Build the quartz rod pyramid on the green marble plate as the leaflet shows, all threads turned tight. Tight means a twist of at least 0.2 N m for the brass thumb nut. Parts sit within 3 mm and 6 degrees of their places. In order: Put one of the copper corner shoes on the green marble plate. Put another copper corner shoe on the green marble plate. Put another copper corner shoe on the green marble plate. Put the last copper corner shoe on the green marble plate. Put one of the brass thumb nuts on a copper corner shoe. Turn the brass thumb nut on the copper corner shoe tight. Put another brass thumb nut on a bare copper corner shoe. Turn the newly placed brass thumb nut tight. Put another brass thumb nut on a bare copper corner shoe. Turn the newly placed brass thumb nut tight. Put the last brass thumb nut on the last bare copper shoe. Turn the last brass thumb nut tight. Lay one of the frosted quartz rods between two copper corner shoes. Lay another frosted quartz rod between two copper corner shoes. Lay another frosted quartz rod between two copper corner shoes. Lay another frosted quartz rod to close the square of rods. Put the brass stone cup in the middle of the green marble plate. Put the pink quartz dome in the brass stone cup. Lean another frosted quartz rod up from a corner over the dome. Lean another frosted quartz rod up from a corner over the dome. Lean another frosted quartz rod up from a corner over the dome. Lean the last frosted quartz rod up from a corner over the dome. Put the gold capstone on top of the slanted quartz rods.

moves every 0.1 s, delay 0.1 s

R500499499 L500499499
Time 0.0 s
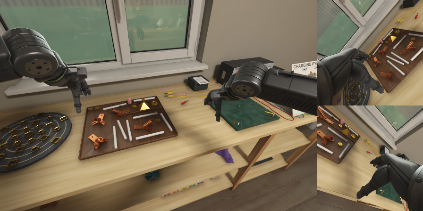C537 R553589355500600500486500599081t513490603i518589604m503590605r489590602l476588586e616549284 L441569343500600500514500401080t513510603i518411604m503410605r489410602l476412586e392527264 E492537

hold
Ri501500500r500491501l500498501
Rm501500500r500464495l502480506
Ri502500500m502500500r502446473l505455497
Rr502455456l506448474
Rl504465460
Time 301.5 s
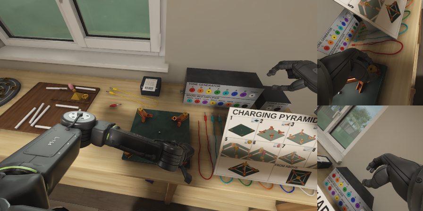C549 R589570333481577561478436573028t513519605i520559605m505560605r492534555l482533550e631557221 L529653305500600499429499430021t512478605i520445606m506444605r492466555l482467550e439597307 E508548

Lt503480493i498509496m499512496r500500498l500500498
L499500499501502500500t504470487i497516494m499516494
L500500499500512500500t503476490i498514495m499511495r500500497e496489506
L500499499500525500500t502482494i498510497m500507497l501500498
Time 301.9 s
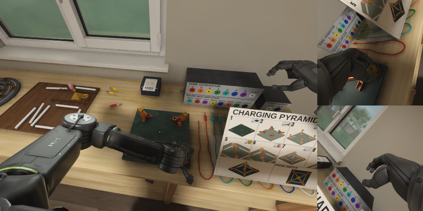C549 R589570333481577561478436573028t513519605i520559605m505560605r492534555l482533550e631557221 L529653305500600500431500428017t512476604i520445605m505447605r492466554l482467548e440598306 E508548

L499499500500535500500t502483494r500500498
L499499500500538500500t502484494i498509497r500500498l501500498
L499499500500529500500t501484495m500506498r500500498l500500498
Lt501482494r500500498
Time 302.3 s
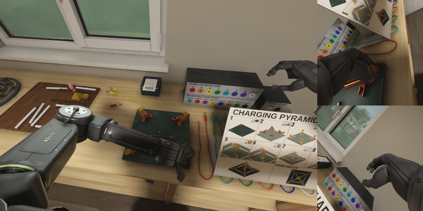C549 R589570333481577561478436573028t513519605i520559605m505560605r492534555l482533550e631557220 L530653304499600500412499452017t513476604i520445605m505447605r492466552l483467546e437591309 E508548

Lt501483495r500500498l500500498
Lt501483494r500500498
Lr500499498l500499499
Ll500499499
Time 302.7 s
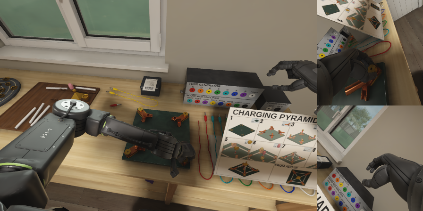C549 R589570333481577561478436573028t513519605i520559605m505560605r492534555l482533550e631557221 L530653305499600500406500465017t513476604i520445605m505447605r492467549l482467544e436588311 E508548

hold
Lt500482494i498510497m500507497r499499499l500499499
L499499499500502499500
L499499499500514500500e503484507
L499499498500527500500
L499499498500538500500e519450519
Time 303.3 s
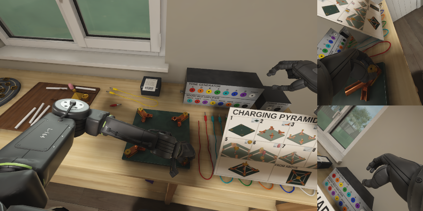C549 R589570333481577561478436573028t513519605i520559605m505560605r492534555l482533550e631557221 L530653305500600500405500468017t512476604i520445605m505447605r491465548l482465543e436587311 E508548

L499499499500541500500
L499499500500531499500r500499499
L499498501t503486496i499508498m500506498
Lt501495499i500502499m500502499r500499500
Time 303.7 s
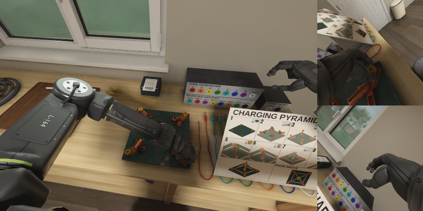C549 R589570333481577561478436573028t513519605i520559605m505560605r492534555l482533550e631557220 L530653304500600500400500508017t510476604i520446605m504446605r491465547l482465543e443572316 E508548

L499498500t499500500i500499500m500499500r500501500
L499498500t499501500i500499500m500498500
Lt499502500i500498500m500498500
Lt500502500i500498500m500498500
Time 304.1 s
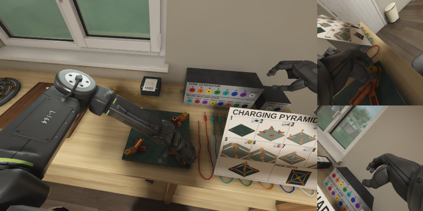C549 R589570333481576562478436573028t513519605i520559605m505560605r492534555l482533550e631557220 L530652305500600500401500514021t511478604i520444605m504445605r491465547l482465543e445568317 E508548

Lt500505500i500495500m500495500r500500501l500500501
Lt501505500m500495500r500501505l500501501
Lm501496500r500500504l500501504
Lt502502500r500500503l500501503
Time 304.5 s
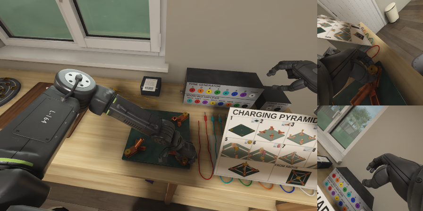C549 R589570333481577561478436573028t513519605i520559605m505560605r492534555l482533550e631557220 L530652305500600500401500514029t511481604i520439605m504440605r492466548l482465543e445568317 E508548

Lr500499503l501501505
L499500498500497500500
L499500497500483501500r500500503l501501503
L499500497500466501500
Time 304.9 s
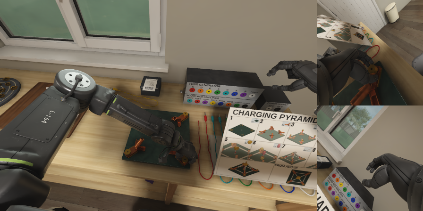C549 R589570333481577561478436573028t513519605i520559605m505560605r492534555l482533550e631557220 L530652305500600500401500513032t512483604i520438605m505439605r492466553l482467548e445568317 E508548

L499499500500451500500l500500501
L499498502501443499500t500498500i500503500m500502500r500501501e484563476
L499498503502440499500t500492500i500505500m500508500
L499498502502442499500t500490500i500505500m500507500r500500501
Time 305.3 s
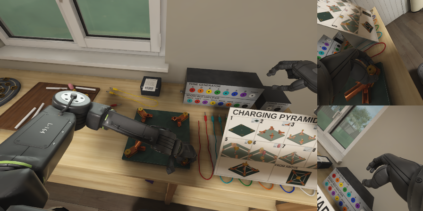C549 R589570333481577561478436573028t513519605i520559605m505560605r492534555l482533550e631557220 L530653304498600499406498465030t513483604i520439605m505439605r492466555l482467550e438589311 E508548

L500498501502457499500t500496500i500505500m500504500
L499498500501474499500i500505500m500499500
Lt502488496i499506498m500505498r500500499l500500499
Lt504474490i498511496m499512495r500500497l500500498
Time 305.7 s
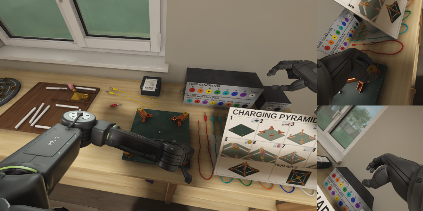C549 R589570333481577561478436573028t513519605i520559605m505560605r492534555l482533550e631557221 L529652305500600499429499430021t512478605i520444606m505444605r492466556l482467550e440597307 E508548

Lt504473489i498512496m499513495l501500498
L500499499501502500500t504476491i498511496m499510496l501500498
L500499499500513500500i498512496m500510496r500500498l501500498e496489506
L500499499500525500500t504474489i498513495m500511495r500500498
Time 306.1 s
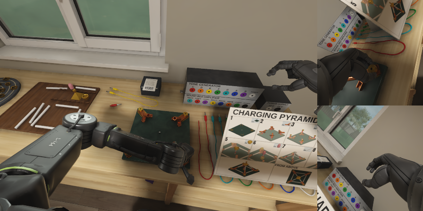C549 R589570333481577561478436573028t513519605i520559605m505560605r492534555l482533550e631557221 L530652304500600500431499427017t512475604i520445605m504446604r492466553l483467548e440598306 E508548

L499499500500535500500t505471487i498514495m500512495r500500498l500500498
L499499499500538499500t504475490i499512496m500509496r500500498l500500498e491468514
L499499499500529499500t503478492i499511497m500508497r500500498
Lt502480493i499510497m500507497r500500498l500500498
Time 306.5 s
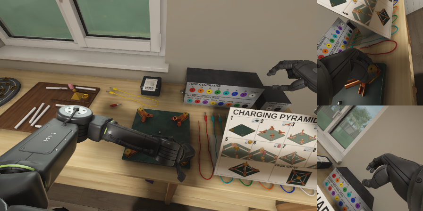C549 R589570333481577561478436573028t513519605i520559605m505560605r492534555l482533550e631557220 L530652304499600500413499451016t512475604i519445605m504447604r492466551l482467546e437591309 E508548

Lt502481493r500500498l500499498
L500499499t502479492r500499498
Lt502477491i499512496m501508496
Lt502475490i499513496m500510496l500499499
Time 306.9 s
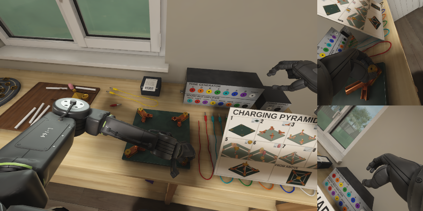C549 R589570333481577561478436573028t513519605i520559605m505560605r492534555l482533550e631557220 L530652304500600500407500464017t513475604i520445605m504447604r492466548l482466544e437587311 E508548

Lm500510496r499499499
hold
L500499499500502500500l500499500
L500499499500514500500
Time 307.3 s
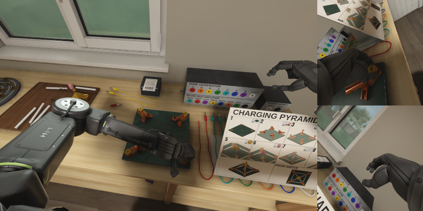C549 R589570333481577561478436573028t513519605i520559605m505560605r492534555l482533550e631557220 L530652304500600500406500465016t513475604i521445605m504447604r491465547l482465543e437587311 E508548

L500500498500527500500t502477491i498512496m500509497r500499500
L500500498500538500500
L500500498500541500500
L499499499500531500500t502478492i498511496m501508497
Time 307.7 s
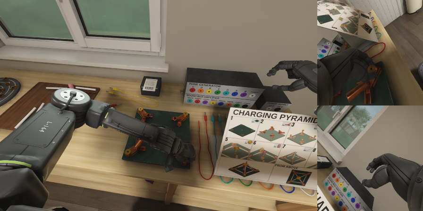C549 R589570333481577561478436573028t513519605i520559605m505560605r492534555l482533550e631557220 L530652304499600500400499498016t513475604i521446605m504447605r491464547l482465543e440576315 E508548

Lt501483495i498508498m501506498
Lt499494498i499502499m501502499
L499499499t498500500i500499500m500499500
Lt498501500i500499500m500498500
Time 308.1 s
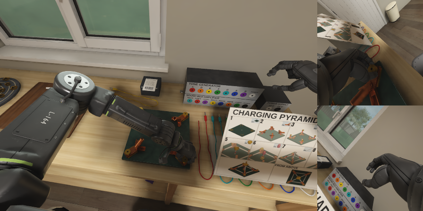C549 R589570333481577561478436573028t513519605i520559605m505560605r492534555l482533550e631557220 L529652304500600500401500512018t515476604i520445605m504447605r491464547l482465543e444569317 E508548

Lt498502500i500499500m500498500
Lt498502500i500498500m500497500
L499499499t498506500i500494500m500494500r500501501l500501501
Lm500493500r500501504l500500502
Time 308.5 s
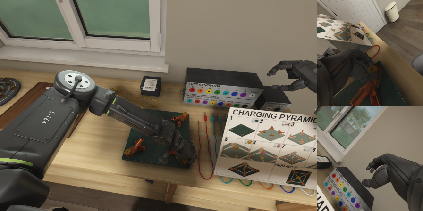C549 R589570333481576562478436573028t513519605i520559605m505560605r492534555l482533550e631557220 L530652305499600500401499513023t513479604i521443605m504444605r491464547l482465543e444569317 E508548

Lm501495500r500501503l500501503
Li499499500r500501506l501502505
Lr500501504
L499500498500497500500r500501504l500500502
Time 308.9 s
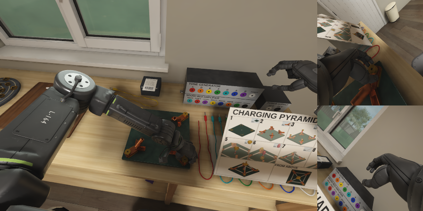C549 R589570333481577561478436573028t513519605i520559605m505560605r492534555l482533550e631557220 L530652305499600500401499513033t512484604i520438605m505438605r491466553l482467548e444569317 E508548

L499501497500483500500r500500502l500500501
L499501497500467499500l500500501
L499500499501452499500
L499499502501444499500t500497500i500503500m500502500l500500501e484563475
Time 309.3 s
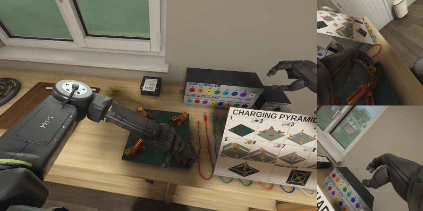C549 R589570333481577561478436573028t513519605i520559605m505560605r492534555l482533550e631557220 L529653303499600499400499494033t512484604i520438605m505438605r492466555l482467549e441575316 E508548

L499498502502440499500t500492500i500508500m500507500
L499498502502442498500t501497500i500502500m500501500e510547478
L499498500502457498500t501486497i499506499m500506499r500500499l501500499
L499498500t500498500i500504500m500503500r500500501l501500501
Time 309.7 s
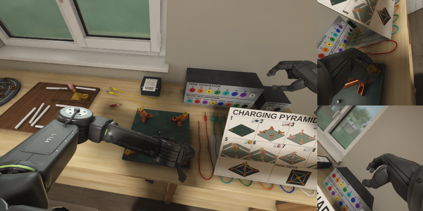C549 R589570333481577561478436573028t513519605i520559605m505560605r492534555l482533550e631557221 L530653304500600500425499434023t513478604i520443605m505441605r492466555l482467549e439596307 E508548

L499498500501489499500t500498500
Lt501496499i500502499r500500501l500500501
Lt502481494i499508497m500507497r500500498l500500498
L499500499500502500500t504469486i498514494m500512494
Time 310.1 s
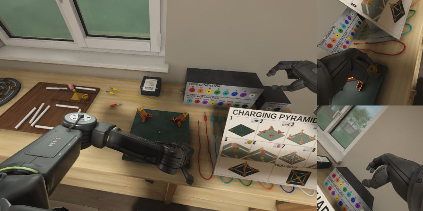C549 R589570333481577561478436573028t513519605i520559605m505560605r492534555l482533550e631557221 L529652304500600500431501427019t513477604i520444605m505445605r492466556l482467550e440598306 E508548

L499499499500513500500t505467484i498516494m499513493
L500499499500525500500t505467484i497518494m499514494r500500498l501500498
L500499499500535500500r500500498
L500499500500538500500r500500498l501500498
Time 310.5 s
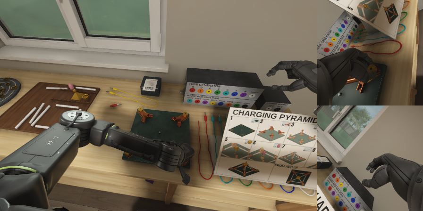C549 R589570333481576562478436573028t513519605i520559605m505560605r492534555l482533550e631557221 L530653304500600500421500438016t514474604i520445605m504446604r492466553l482467547e439596307 E508548

L500499499500529500500t502469485i498517494m501512495r500500498l500500498
L500499499t499472487i499516494m501510496r500500498
Lt497474489m502508497r500500498l500500498
Lt495476490i498515495m501507497r500500498
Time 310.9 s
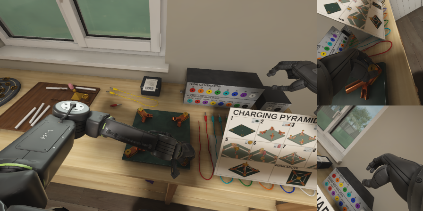C549 R589570333481577561478436573028t513519605i520559605m505560605r492534555l482533550e631557220 L530653304500600500407500463015t518474604i520445605m503448604r492466551l482467545e436589310 E508548

Lt495477490i498513495r500500498l500499498
Lt494478491i498512496m501506497r500499498
Lt494479492
Ll500499499
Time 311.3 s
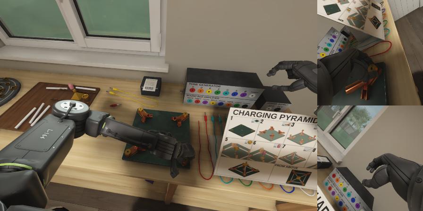C549 R589570333481577561478436573028t513519605i520559605m505560605r492534555l482533550e631557220 L529652305500600500407500464016t516475604i520445605m504447604r492466548l482466543e436589310 E508548

L500499498500503500500i498511496r500499499e502494503
L500500499500512500500e503485507
L500500499500523500500
L499500499500532500500t500477491r499499499
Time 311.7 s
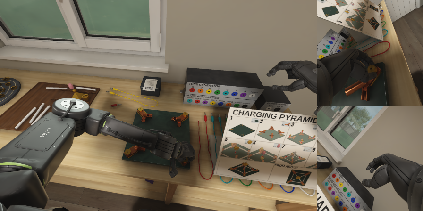C549 R589570333481577562478436573028t513519605i520559605m505560605r492534555l482533550e631557221 L530653304500600500405500470017t511475604i521446605m505445604r492465547l482465543e436587311 E508548

L499499499500534500500
L500499500500526499500t501476490i498511496m500510496
Lt501481493i498509497m500508497
Lt500493498i499503499m500502499
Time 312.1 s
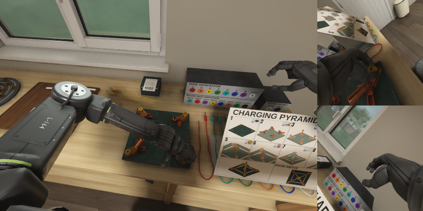C549 R589570333481577561478436573028t513519605i520559605m505560605r492534555l482533550e631557220 L529653304500600500400500503017t513475604i520446605m504446604r491464547l482465543e441575316 E508548

L500498499t499500500i500499500m500499500
Lt498501500i500499500m500498500
Lt498501500i500498500m501497500
L499499499t498501499i500498500m500497500
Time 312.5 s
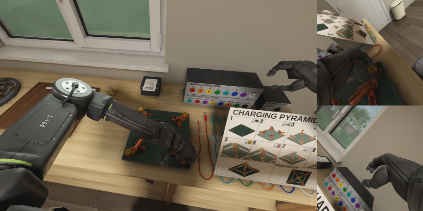C549 R589570333481576562478436573028t513519605i520559605m505560605r492534555l482533550e631557220 L530652304500600500400500505021t513478604i520444605m504444604r491464547l482465543e441574316 E508548

Lt499505499i500495500m500494500r500500501l500500501
Lt500506500m500496501
Lr500501505l500501503
Lt501502501i500498501m501499501r500501503l501502505
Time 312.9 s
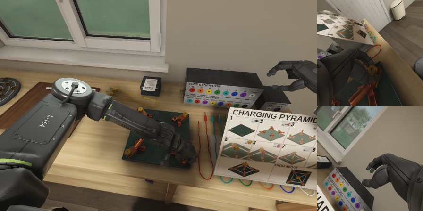C549 R589570333481577561478436573028t513519605i520559605m505560605r492534555l482533550e631557220 L530652304500600500400500505032t512483604i520439605m505439605r491465548l481465544e441574316 E508548

Lr500501506
L499498499l500500502
L499492499r500501504l500500501
L499484500r500500502l500500501
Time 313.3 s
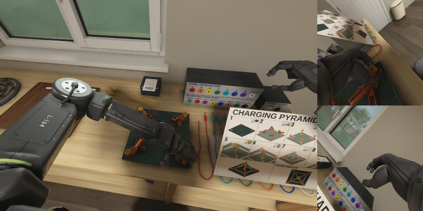C549 R589570333481577561478436573028t513519605i520559605m505560605r492534555l482533550e631557220 L530652304500600500400500505033t512484605i520438606m505438605r491466554l482467548e441574316 E508548

L497471502l501501502e498474504
L494460506500498500500t500496500i499504500m500503500
L486450516500491500500t500494500i499506500m500505500
L478445525500482500500m500505500l500500501
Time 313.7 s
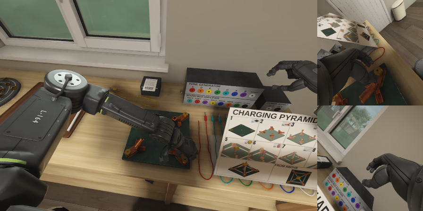C549 R589570333481576561478436573028t513519605i520559605m505560605r492534555l482533550e631557220 L529643306500600500400500504030t513482605i520440606m505439605r491466555l482467549e440568317 E508548

L469447535499472500500t500496499i500504499m500502499
L462451542499466500500t501487497i500507498m500506498r500500498l500499499
L456459547500462500500t500498499i500502499m500502499r501500500l500499500e454481485
L452465549500461500500t501493498i500504499m500504499r500500499l500500499
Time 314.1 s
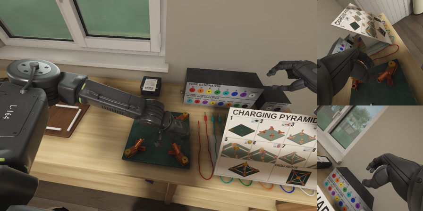C549 R589570333481576562478436573028t513519605i520559605m505560605r492534555l482533550e631557220 L520627316500600500403500475014t513473603i520447604m505445604r491466555l482467549e428559315 E508548

L448471549500460500500t499506501i500497501m500498501r500500501l500500501
L445475549500460500500
L441481548500460501500
L439484548500460501500t500502501e467494480
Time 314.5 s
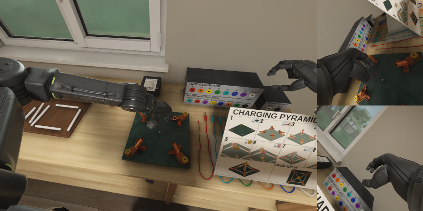C549 R589570333481576562478436573028t513519605i520559605m505560605r492534555l482533550e631557220 L504618332501600499422500438018t512476604i520446605m505445605r492466555l482467550e414555309 E508548

L437488546500459501500e471495481
L436491544500459500500e475496482
L434494542501460501500
L432496540501460501500
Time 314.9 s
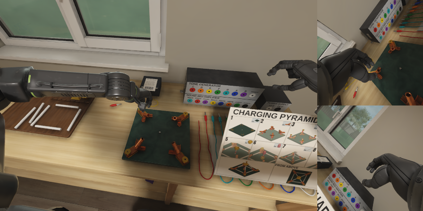C549 R589570333481576562478436573028t513519605i520559605m505560605r492534555l482533550e631557220 L486614346501600499455500411019t512477604i520445605m505444605r492466555l482467550e405553303 E508548

L430499536500460501500
L428502534500459501500
L427505530500459501500e488502489
L426507528500460501500
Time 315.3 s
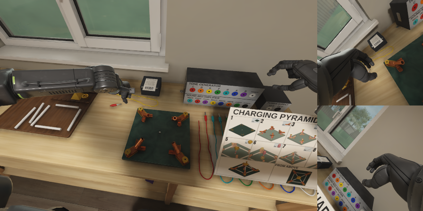C549 R589570333481577561478436573028t513519605i520559605m505560605r492534555l482533550e631557220 L464614358501600499496499400019t512477604i520445605m505444605r492466555l482467550e398554298 E508548

L426509524500460501500
L425511520500460501500
L424514516500460501500
L424517512500460501500e495506493
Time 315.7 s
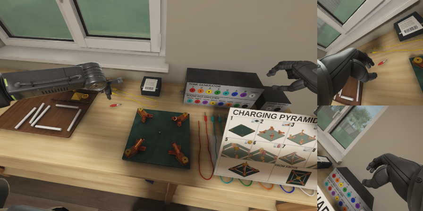C549 R589570333481577561478436573028t513519605i520559605m505560605r492534555l482533550e631557220 L442617365501600499538499408019t512477604i520445605m505444605r492466555l482467550e395556294 E508548

L424519508500459501500e496505496
L424522504500459501500e500501497
L425525500500459501500e500503500
L426529496500460501500e501506501
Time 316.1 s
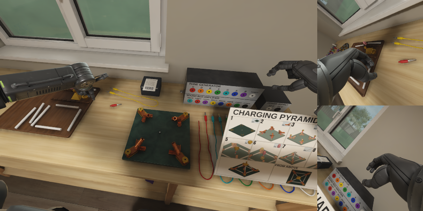C549 R589570333481577561478436573028t513519605i520559605m505560605r492534555l482533550e632557220 L419622368502600499573498432019t512477604i520445605m505444605r492466555l482467550e393557292 E508548

L429533491500460502500
L433537487500460502500
L441540485500463502500
L451541485500467501500
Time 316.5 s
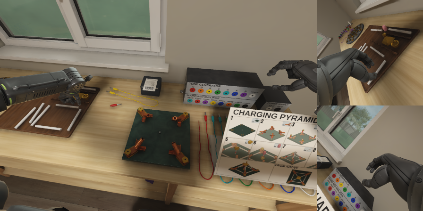C549 R589570333481577561478436573028t513519605i520559605m505560605r492534555l482533550e632557220 L397632366501600500595499469019t512477604i520445605m505444605r492466555l482467550e393559292 E508548

L465538487500477501500
L477533490
L488525494
L494518496
